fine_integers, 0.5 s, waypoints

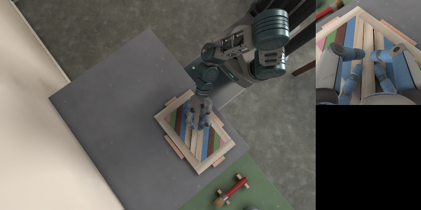R 489 177 905, 52 55 -65, 17 -81 -56, 31, tips 0 -22 154, 18 0 153, 0 28 157, -28 0 157. Base. Camera 682 138 1878, -11 -14 -98, -79 61 0
48900,17730,90468,-24023,72,-7597,3137,0,-2215,15431,1800,0,15291,0,2822,15662,-2828,0,15679,0,0,0

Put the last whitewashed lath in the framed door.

49023,17887,90868,-24039,107,-7658,5302,0,-3572,15727,3569,0,15788,0,3688,15750,-3686,0,15761,2,0,1
